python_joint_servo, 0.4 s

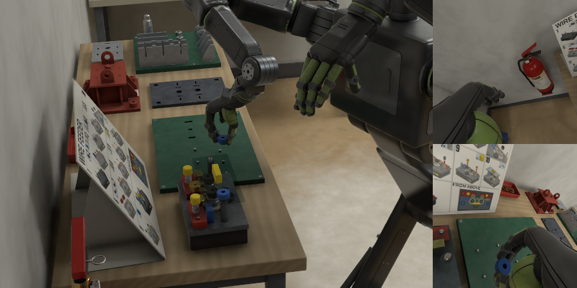R joints 114 41 -122 137 -100 102 -18, 341 -240 985, -1 0 -100, 33 -94 0, 18, tips 15 31 124, 24 62 125, 7 65 125, -10 41 57, -21 40 52. L joints 128 54 -80 113 95 -100 60, 403 211 1278, 0 0 -100, -100 0 0, 96, tips 15 12 123, 21 -106 124, 4 -106 125, -13 -107 122, -28 -104 102. Torso joints 448. Base. Camera 1109 1028 1766, -45 -76 -47, -85 53 -4
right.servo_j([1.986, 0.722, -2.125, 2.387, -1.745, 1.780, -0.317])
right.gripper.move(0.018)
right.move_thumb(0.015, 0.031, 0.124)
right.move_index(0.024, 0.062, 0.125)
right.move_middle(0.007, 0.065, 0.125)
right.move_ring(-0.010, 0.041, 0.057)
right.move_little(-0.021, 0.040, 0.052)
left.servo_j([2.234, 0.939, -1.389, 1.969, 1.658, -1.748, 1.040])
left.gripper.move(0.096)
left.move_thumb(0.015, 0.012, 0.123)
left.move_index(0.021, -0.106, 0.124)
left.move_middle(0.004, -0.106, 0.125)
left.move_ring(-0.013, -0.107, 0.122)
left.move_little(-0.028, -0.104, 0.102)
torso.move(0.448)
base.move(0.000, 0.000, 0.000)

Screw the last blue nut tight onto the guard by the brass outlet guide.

right.servo_j([2.120, 0.919, -2.172, 2.461, -2.083, 1.496, -1.110])
right.gripper.move(0.003)
right.move_thumb(0.015, 0.042, 0.121)
right.move_index(0.023, 0.057, 0.124)
right.move_middle(0.006, 0.057, 0.122)
left.servo_j([2.235, 0.938, -1.389, 1.968, 1.658, -1.749, 1.040])
